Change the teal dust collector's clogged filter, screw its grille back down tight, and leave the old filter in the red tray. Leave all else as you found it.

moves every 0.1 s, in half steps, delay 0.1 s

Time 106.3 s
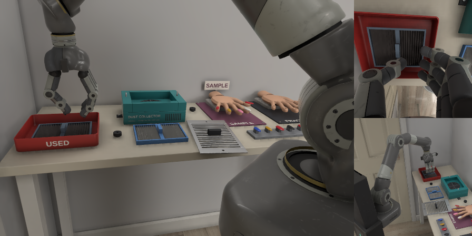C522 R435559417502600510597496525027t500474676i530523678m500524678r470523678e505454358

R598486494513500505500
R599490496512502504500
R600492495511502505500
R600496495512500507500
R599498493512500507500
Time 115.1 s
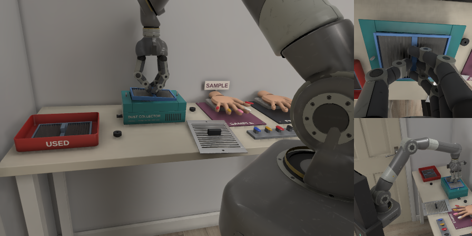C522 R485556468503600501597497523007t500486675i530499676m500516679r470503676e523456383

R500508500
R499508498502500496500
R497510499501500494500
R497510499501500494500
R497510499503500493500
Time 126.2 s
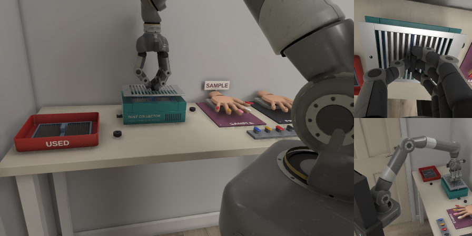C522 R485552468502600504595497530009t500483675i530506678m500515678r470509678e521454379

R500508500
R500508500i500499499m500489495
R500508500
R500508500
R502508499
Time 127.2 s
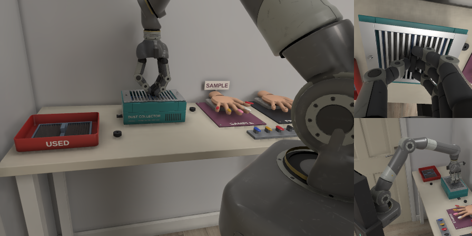C522 R485558468502600504595496530009t500483675i530506677m500515678r470509678e520455380

hold
Rt500508497i500499500m500491496r500496498
R500500500500498500500t500503499i500499500m500497499r500498500
Rt500499500i500501500m500501500r500501500
R500500500500502500500t500498500i500502500m500502500r500502500
Rt500497500i500504500m500503500r500504500
R500498500t500496500i500505500m500504500r500505500
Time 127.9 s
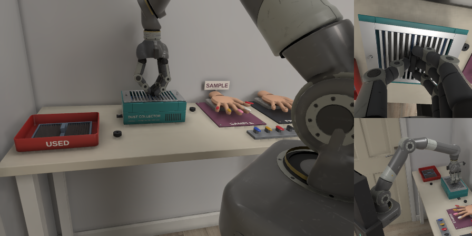C522 R485558468502600504595497530013t500481676i530507677m500517678r470510678e520455380

R500488500t500488500i500518500m500511500r500514500
R499474496500498500500i500519500r500519500
R495458479506482501500t500492500i500520500r500514500
R490446461511466502500i500509501r500507500
R485454431513450501500r500501500
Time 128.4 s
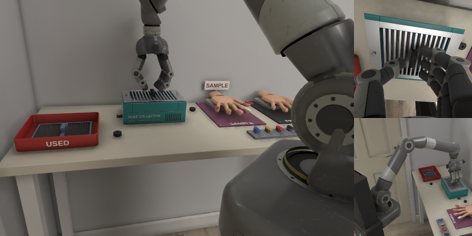C522 R484551465501600507592496538035t500470676i530528677m500528678r470529678e523449373

R476476408516440499500
R475492399519436497500i500499500
R474498397519436497500
R475508399520436494500
R474518401520438491500
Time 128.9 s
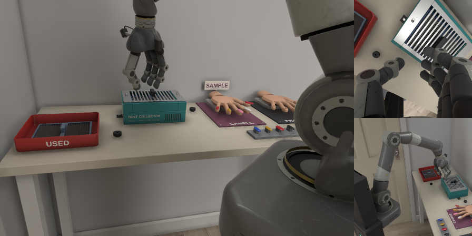C522 R478546443495597522561486578036t500469676i530529678m500528678r470529678e534436355

R476528403522440490500
R478538406523440487500
R481552419523442484500
R482564435523444484500
R489560459518456488500
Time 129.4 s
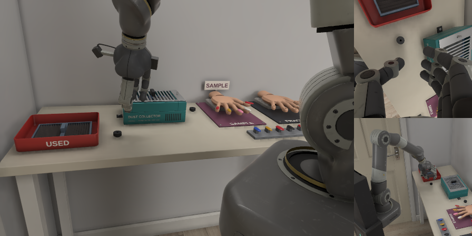C522 R472555417488592538505462592036t500469676i530529678m500528678r470529678e541431342

R497544481513472491500
R501524494507488496500
hold
hold
hold
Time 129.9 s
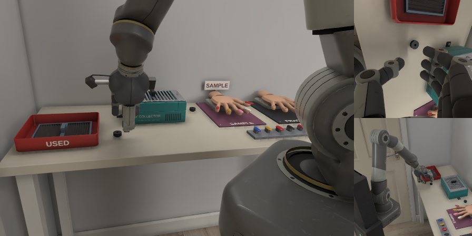C522 R470565411484588545480453586036t500469676i530529678m500528678r470529678e536432340

R489500512489500495500
R480502523477500491500
R474514530469500490500
R473522528463500489500e467532583
R470528527458500488500
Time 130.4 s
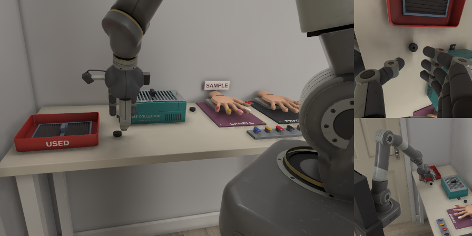C522 R467566415490594532478467592036t500469676i530529678m500528678r470529678e532435348

R473532528459500489500
R482540517470500491500
R493542507481500493500
R498530501491500497500
R501516502
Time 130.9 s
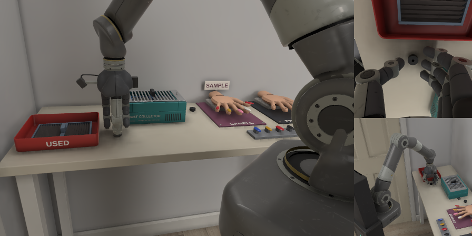C522 R461577420501600500477500597036t500469676i530529678m500528678r470529678e521448370

hold
R500502500
hold
hold
Rt500505500i500495500m500495500r500496500
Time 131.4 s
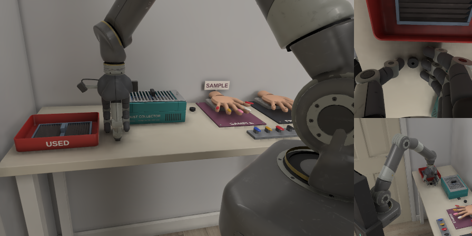C522 R461578420500600500477500597036t500469676i530529678m500528678r470529678e521448370

Rt500512500i500488500m500488500r500489500
Ri500488500m500488500r500489500
Rt500501500i500499500m500499500r500499500
Rt500502498i500501499m500498498r500501499
Rt500505497i500501499m500496497r500500499
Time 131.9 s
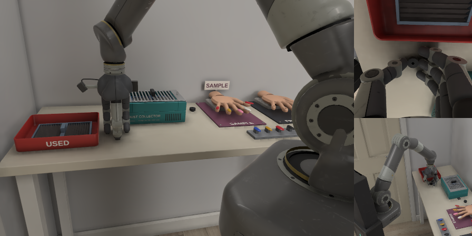C522 R461578420500600500477500597023t500476676i530520678m500522679r470521678e521448370

Rt500508497i500498499m500495498
hold
R500498500i500498500m500494499r500498500
R500492500m500493498
R500484500500498500500t500505499i500498500m500492498
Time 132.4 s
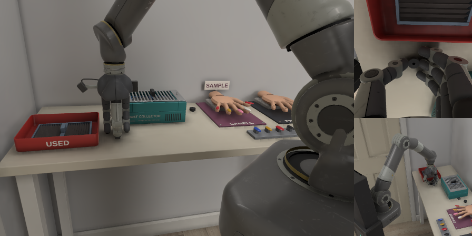C522 R461578420500600500477500597021t500479675i530519677m500523679r470519677e521448370

R501470502500494500500m500491498r500499500
R501456502500482500500r500499500
R499444503498450501500t500506499i500499500
R500438507498420501500m500491497r500498499
R501440516500410500500
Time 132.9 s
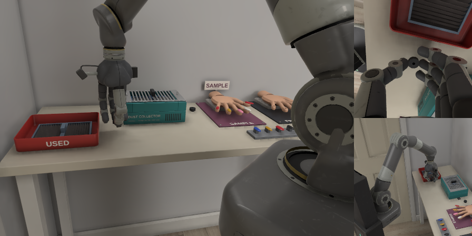C522 R461567420500600500451500587021t500479675i530517677m500523679r470518677e526445368

R500444522500410500500
R499448527499412498500t500507498i500498500m500490497r500499500
R500452536499412498500
R499458542498412501500
R500464546498412501500
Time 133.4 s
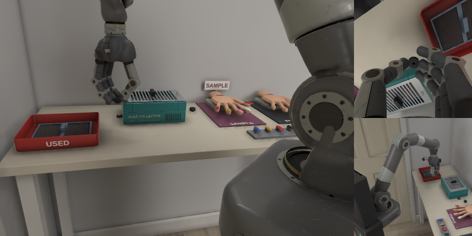C522 R461551429500600500401500511021t500479676i530515677m500523679r470516676e533444373

R500468550500412500500e512518540
R500474553500412500500e513524544
R501482555500412500500e514530553
R499488559500408500500e526542571
R499492563500406500500e533556584
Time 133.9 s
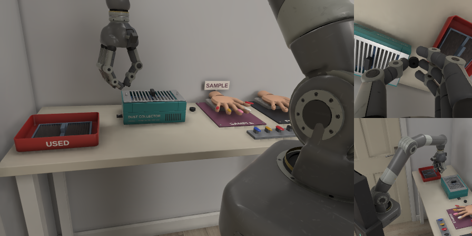C522 R461544442500600499421500438021t500479676i530515677m500523679r470516676e536449383

R500500565500408500500e531568585
R500508560500410500500e525574577
R499518556501410502500e516568564
R498532547501410502500e510566554
R499538534500422500500e506558542
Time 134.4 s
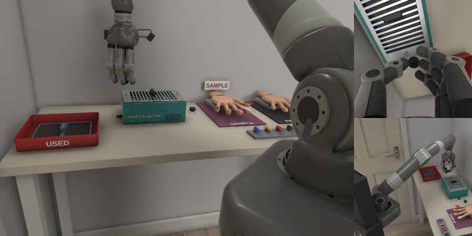C522 R461547460500600500507500400020t500479676i530515677m500523679r470516676e544471407

R500534517500456500500e504534524
R499520503502484499500e503512508
R499508498
R499504498
R500502500501502502500
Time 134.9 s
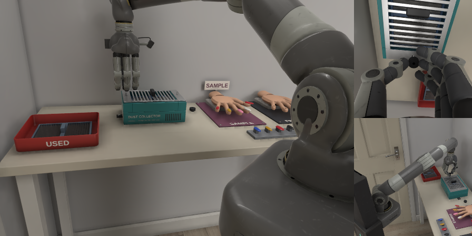C522 R461553463501600500527500404020t500479676i530515677m500523679r470516676e544476410

hold
hold
hold
R498504501
R499508503
R499508503
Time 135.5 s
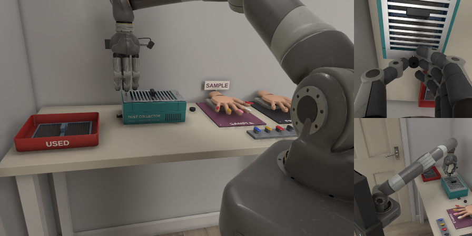C522 R461553463500600500527500404021t500479676i530515677m500523679r470516676e544476410

R501506502
R500506500m500489497
R500506500
R500508500
R502508499
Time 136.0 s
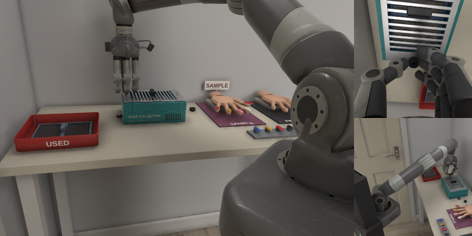C522 R461555463500600500527500404021t500479676i530515677m500523679r470516676e544477411

R502508499
R499508498
hold
hold
hold
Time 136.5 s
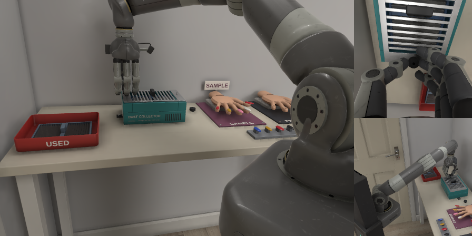C522 R461557463500600500526500404020t500479676i530515677m500522679r470516676e545477411

R502502499500508500500t500508497i500499499m500488496r500498500
R501502497498518501500t500510497i500498499m500487496
R501500497498532501500
R501500497500550500500
R501502497500574500500e483476482
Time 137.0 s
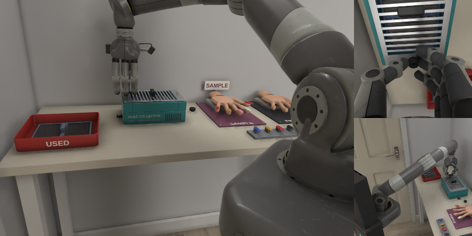C522 R461557463500600500508500400020t500479676i530514676m500522679r470514676e545477411

R501502497499592498500e466460465
R499502498500602500500e457452454
R499502498500606500500e453456452
R499500498500606500500
R499500498500604500500
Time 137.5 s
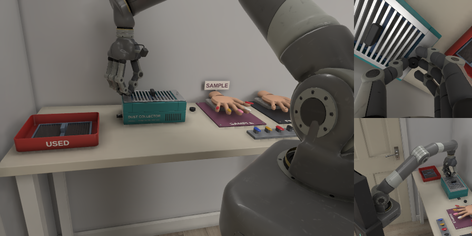C522 R461557463500600500420500441020t500479676i530513676m500522679r470514676e535466400

R500500500500602500500
R498502501500602500500
R498502501502602499500
R498500501502600499500
R498500501500600500500
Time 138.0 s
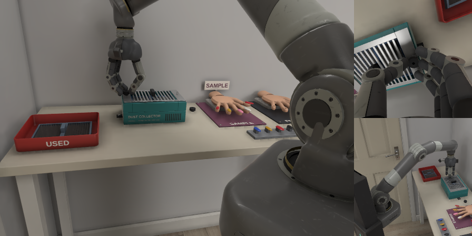C522 R461557463500600500403500525020t500479676i530513676m500522679r470514676e531464397

R498502501500600500500
R499502503500600500500
R499500503503602501500
R499500503502602499500
R499502503500600500500
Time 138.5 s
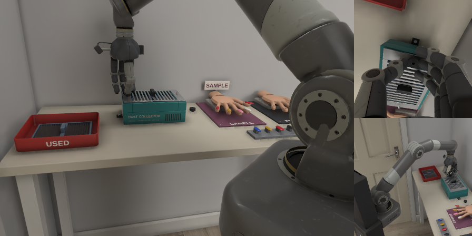C522 R461557462500600500466500594020t500479676i530513676m500522679r470514676e527462393

R501502502500600500500
R501500502502602499500
R501502502502602499500e488500489
R502500503500600500500
R502500503500600500500
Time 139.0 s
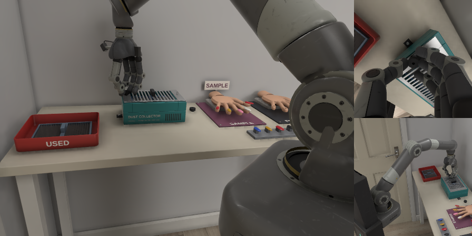C522 R461557462500600500559500581020t500479676i530513676m500522679r470514676e522462389

R501502502502604499500
R503502501502606499500
R503502501500606500500
R503502501500606500500
R503500501500606500500
